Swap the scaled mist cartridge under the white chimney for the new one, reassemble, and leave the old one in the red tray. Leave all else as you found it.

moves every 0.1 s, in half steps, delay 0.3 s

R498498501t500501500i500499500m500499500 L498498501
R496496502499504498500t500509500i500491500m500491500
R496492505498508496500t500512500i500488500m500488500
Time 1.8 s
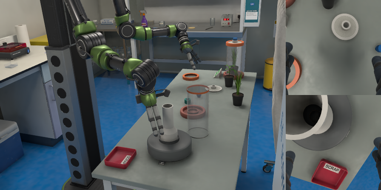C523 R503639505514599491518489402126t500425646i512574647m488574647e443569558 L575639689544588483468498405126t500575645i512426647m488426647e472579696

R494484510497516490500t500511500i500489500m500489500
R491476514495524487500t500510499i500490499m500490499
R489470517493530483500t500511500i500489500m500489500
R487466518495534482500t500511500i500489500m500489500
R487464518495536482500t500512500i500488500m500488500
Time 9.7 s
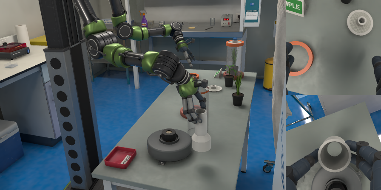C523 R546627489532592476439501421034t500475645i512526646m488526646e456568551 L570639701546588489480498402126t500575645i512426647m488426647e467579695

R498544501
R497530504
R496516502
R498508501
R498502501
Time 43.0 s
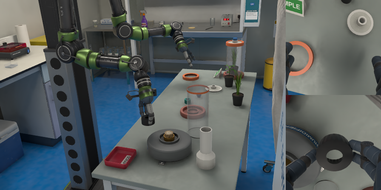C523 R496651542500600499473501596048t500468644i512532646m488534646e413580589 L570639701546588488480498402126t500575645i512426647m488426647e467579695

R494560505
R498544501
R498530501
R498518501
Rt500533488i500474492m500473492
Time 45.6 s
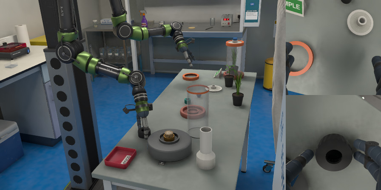C523 R492669548500600500480500598066t500458646i512541647m488542647e412580588 L570639701546588488480498402126t500575645i512426647m488426647e467579695

R500428500
R501406497
R504390491500498500500
R517394473502494499500t500505500i500492500m500492500
R540412447502486499500i500490500m500490500
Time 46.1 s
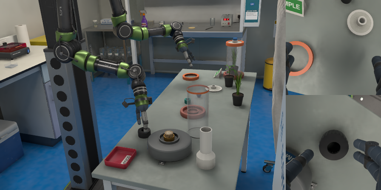C523 R492660548500600500480500598066t500458646i512541647m488541647e409579589 L570639701546588488480498402126t500575645i512426647m488426647e467579695

R559438424503482501500t500505500i500495500m500495500
R569464407503478501500t500505500i500495500m500495500
R574482400503476501500t500505500
R576496399503474501500t500502499i500497499m500497499
R570506405501474502500t500509498i500492498m500491498
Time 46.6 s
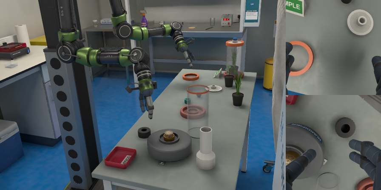C523 R499640538500600501472499596054t500463646i512534647m488534647e413580589 L570639701546588488480498402126t500575645i512426647m488426647e467579695

R562518416501474502500t500502500i500499500m500499500
R546526437502478499500m500501500
R530530462502484499500
R513524482
R503514494499496498500i500501500
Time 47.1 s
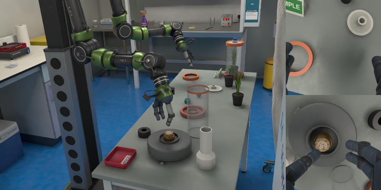C523 R515642517497600504453496588042t500470645i512529646m488528646e434579578 L570639701546588489480498402126t500575645i512426647m488426647e467579695

hold
hold
hold
R498508501
R498518501
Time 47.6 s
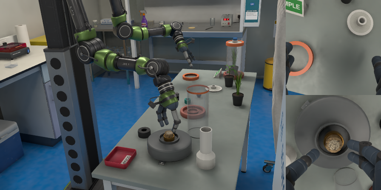C523 R518646513498600504448496586046t500468645i512531647m488531646e439578574 L570639701546588488480498402126t500575645i512426647m488426647e467579695

R496528502
R496532502t500504500i500495500m500496500
R498530501t500505500m500495500
R498526501t500505500i500495500
Rt500505500i500495500m500495500
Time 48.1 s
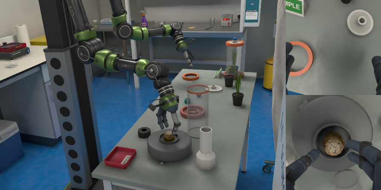C523 R518649513498600504448496586046t500468645i512531647m488531646e439578574 L570639701546588489480498402126t500575645i512426647m488426647e467579695

Rt500505500i500495500m500495500
Rt500505500i500495500m500495500
Rt500505500i500495500m500495500
Rt500501500i500499500m500495500
Ri500499500m500499500
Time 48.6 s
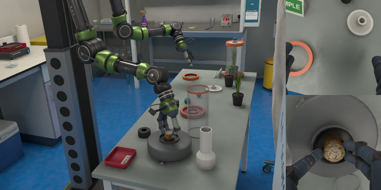C523 R518653514498600504449496586031t500476645i512524647m488524646e440578573 L570639701546588489480498402126t500575645i512426647m488426647e467579695

Rt500513495i500489496m500492497
R497500499t500523490i500481493m500484494
R497500499500510500500t500524490i500481493m500483494
R497498499500522500500t500522491i500480493
R497496499500542500500m500482494
R498494501500558500500t500523490i500478492m500480493
R501492502500572500500t500526488i500476490m500478491
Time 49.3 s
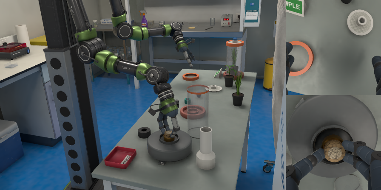C523 R518653514498600504450496586025t500479644i512522647m488521646e440578573 L570639701546588488480498402126t500575645i512426647m488426647e467579695

R500492500498576501500t500529486i500474489m500476490
R498490501498578501500
R498490501498578501500
R498490501500580500500
R500490500500578500500
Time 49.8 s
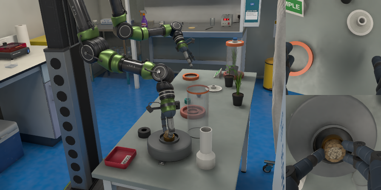C523 R518653514500600505491495599024t500480644i512521647m488521646e444577572 L570639701546588489480498402126t500575645i512426647m488426647e467579695

R500490500500576500500
R501490502500574500500
R501488502500572500500
R500486500500570500500
R500480500500560500500
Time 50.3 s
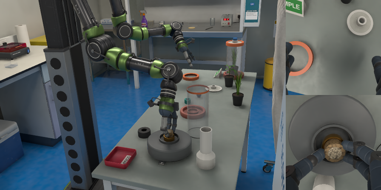C523 R518652513502600504548496588024t500480644i512521647m488521646e452574568 L570639701546588489480498402126t500575645i512426647m488426647e467579695

R500472500500548500500
R500464500499530498500
R496474505
R496484502502504499500
R498492501
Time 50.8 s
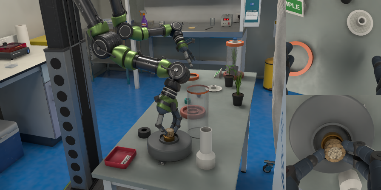C523 R518649513503600502584496554024t500480644i512521647m488521646e458571564 L570639701546588489480498402126t500575645i512426647m488426647e467579695

hold
hold
hold
R485492497500498500500
R468486494500494500500
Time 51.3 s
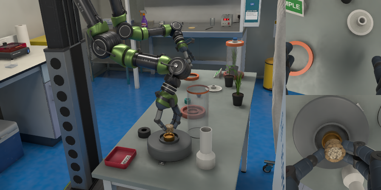C523 R518646514504600502587496549024t500480644i512521647m488521646e458571564 L570639701546588489480498402126t500575645i512426647m488426647e467579695

R442484488500490500500
R416488483500486500500
R395492476500484500500
R382496474500482500500
R375498473498480501500
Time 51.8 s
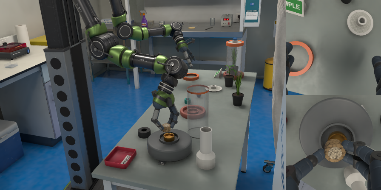C523 R514644512504600502586496552024t500480644i512521647m488521646e454573565 L570639701546588488480498402126t500575645i512426647m488426647e467579695

R373504474498480501500
R375516473498478501500
R382532474500478500500
R406552480500478500500
R434564485498480501500
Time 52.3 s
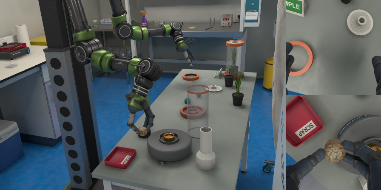C523 R488644507504600503578495563024t500480644i512521647m488521646e436579573 L570639701546588488480498402126t500575645i512426647m488426647e467579695

R462562493498486501500
R483548498498490501500
R496528500
hold
hold
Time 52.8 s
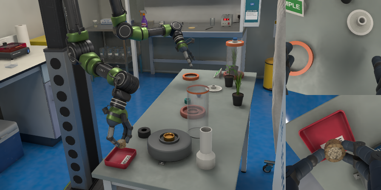C523 R469655502503600503567495574024t500480644i512521647m488521646e427580580 L570639701546588488480498402126t500575645i512426647m488426647e467579695

hold
R498512501
R499526503
R501536502
R500538500
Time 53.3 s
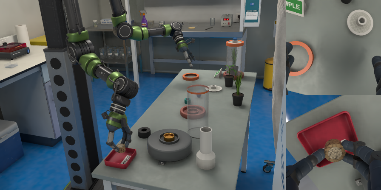C523 R469659502503600503565496576024t500480644i512521647m488521646e427580579 L570639701546588489480498402126t500575645i512426647m488426647e467579695

R498532501
R498524501
R498514501
R498508501
hold
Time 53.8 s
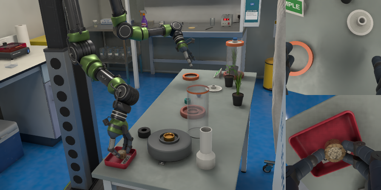C523 R469666502503600503565496576024t500480644i512521647m488521646e428580578 L570639701546588489480498402126t500575645i512426647m488426647e467579695

hold
Rt500523490i500481493m500482493
Rt500508497i500493498m500494498
R498500501t500499500i500501500m500501500
Rt500498500i500502500m500502500
Rt500497500i500503500m500503500
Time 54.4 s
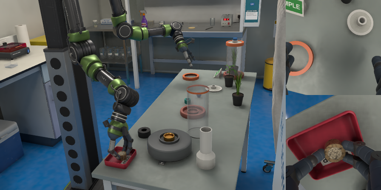C523 R469668502503600503565496576024t500480644i512521646m488521646e429580577 L570639701546588488480498402126t500575645i512426647m488426647e467579695

Rt500497500i500504500m500504500
Rt500497500i500504500m500504500
hold
Rt500498500m500502500
Rt500498501
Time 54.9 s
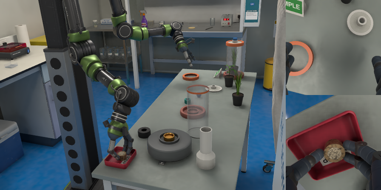C523 R469668502503600503565496576031t500476644i512525647m488524646e429580577 L570639701546588489480498402126t500575645i512426647m488426647e467579695

hold
R498496501
R498494501t500499500
R498482501
R498466501
R502444508499496498500
R510430519498490496500t500496500i500504500m500505500
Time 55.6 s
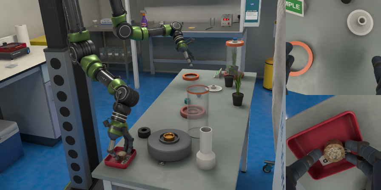C523 R469667502503600503565496576038t500472645i512528647m488527646e429580577 L570639701546588489480498402126t500575645i512426647m488426647e467579695

R524436542495478494500t500495500i500505500
R537452562494468492500i500504500
R544468576491462491500
R549478580490460489500
R549486580490460489500
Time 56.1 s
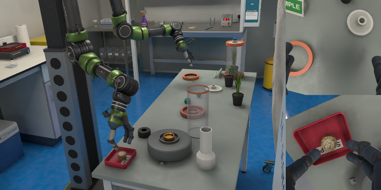C523 R471656505504600502561496579044t500469645i512530647m488530646e425580583 L570639701546588489480498402126t500575645i512426647m488426647e467579695

R551488579492460489500
R550490578492460489500
R548490579492460489500
R548490579492460489500
R548490579492458489500
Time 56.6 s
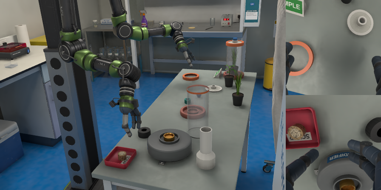C523 R482651523511599496534500594048t500467645i512532647m488532646e414580592 L570639701546588489480498402126t500575645i512426647m488426647e467579695

R551490579492458489500
R549492580491458491500
R551492579492460493500
R551492579495458494500
R552494581495458496500
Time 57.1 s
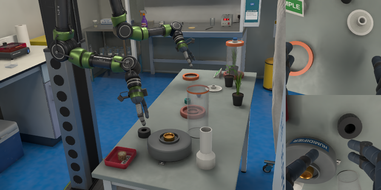C523 R494649540520598494503505600048t500467645i512532647m488532646e404578592 L570639701546588488480498402126t500575645i512426647m488426647e467579695

R552494581495458496500
R552494581495458498500
R552494581495458498500
R552496581494458501500
R552496581495458503500
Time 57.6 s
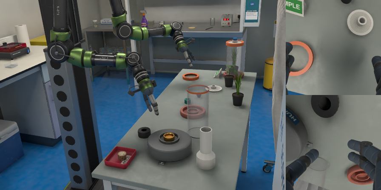C523 R506647558526597496472512595048t500467645i512532647m488532646e403578587 L570639701546588489480498402126t500575645i512426647m488426647e467579695

R552496581496458505500
R554496580497458506500
R554498580497458508500
R553498579497458508500
R551500579496458509500
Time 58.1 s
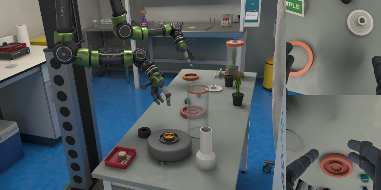C523 R518646577525597499443515580048t500467645i512532647m488532646e410580584 L570639701546588489480498402126t500575645i512426647m488426647e467579695

R551500579497458511500
R553500579497458511500
R553500579498460513500
R552500577496460514500
R552500577496460514500
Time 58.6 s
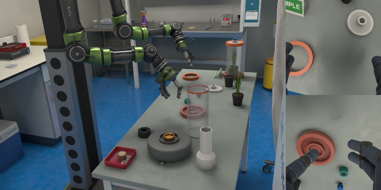C523 R530647595517598503419513557048t500467645i512532647m488532646e423580585 L570639701546588489480498402126t500575645i512426647m488426647e467579695

R550502578496460514500
R551506579497460511500
R550514578497460511500
R547524572497462511500
R541538560497468511500
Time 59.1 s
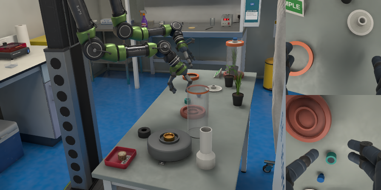C523 R542647612506600503404505529048t500467645i512532647m488532646e440578591 L570639701546588489480498402126t500575645i512426647m488426647e467579695

R531550547497476508500
R517550527500486504500
R505542513
R498526501
hold
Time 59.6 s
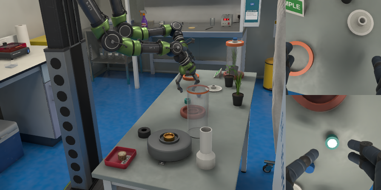C523 R553654627497600500400497502048t500467645i512532647m488532646e459572599 L570639701546588488480498402126t500575645i512426647m488426647e467579695

hold
R497498499
hold
R497500499
R496508497
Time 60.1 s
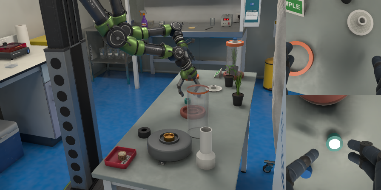C523 R554660629496600500400496500048t500467645i512532647m488532646e464569601 L570639701546588488480498402126t500575645i512426647m488426647e467579695

R495516496500498500500
R495526496
R495532496t500504500i500496500m500496500
R495530496i500495500
R496524497t500505500i500495500m500495500
R497514499t500505500i500495500m500496500
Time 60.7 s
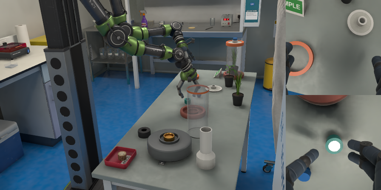C523 R553663629496600500400496499048t500467645i512532647m488532646e465569601 L570639701546588488480498402126t500575645i512426647m488426647e467579695

Rt500504500i500495500m500496500
Rt500504500i500495500m500496500
Rt500504500i500495500m500496500
Rt500504500i500495500m500496500
Rt500504500i500495500m500496500
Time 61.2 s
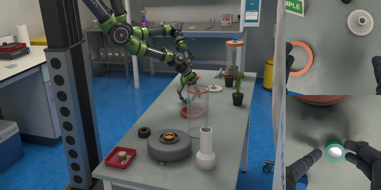C523 R553668628496600500400496499036t500473645i512525647m488526646e468567602 L570639701546588488480498402126t500575645i512426647m488426647e467579695

Rt500499500i500500499m500496500
Rt500505498i500495498m500497499
Rt500518493i500486495m500488496
Rt500529487i500478492m500480492
R498498496t500523491i500482494m500484494
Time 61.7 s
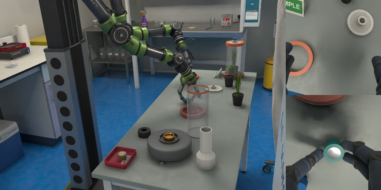C523 R553668629496600500400496499028t500476646i512521647m488522647e468567602 L570639701546588488480498402126t500575645i512426647m488426647e467579695

Rt500521492m500483494
Rt500520492
Ri500481493
hold
hold
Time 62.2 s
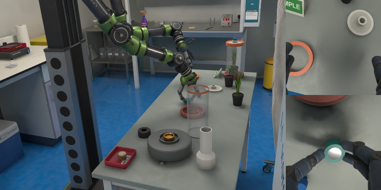C523 R553668628496600500400496499025t500479644i512520646m488521646e468567602 L570639701546588488480498402126t500575645i512426647m488426647e467579695

R497480499
R497460499
R497432499
R495410496
R485396481500504496500t500523490i500479492m500481492
R470394459500510491500t500526488i500477490m500478491
R450412431501518486500t500528486i500474489m500476490
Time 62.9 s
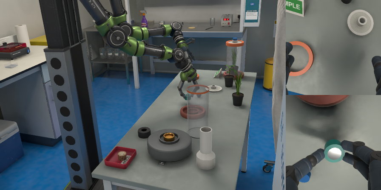C523 R553660628496600500400496499025t500479644i512520646m488521646e464569601 L570639701546588488480498402126t500575645i512426647m488426647e467579695

R436436407502524483500
R427462391503528480500t500528487
R424476386504530478500
R424486386503530476500
R426488385502530478500
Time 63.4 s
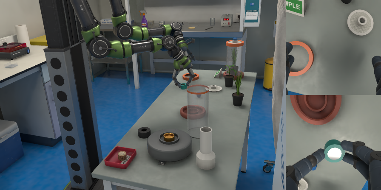C523 R545641616505600501401505510024t500479644i512520646m488521646e445577592 L570639701546588488480497402126t500575645i512426647m488426647e467579695

R431492382501530481500
R438492381501530486500
R445496378502530490500
R451498377503530494500
R460500372504530498500
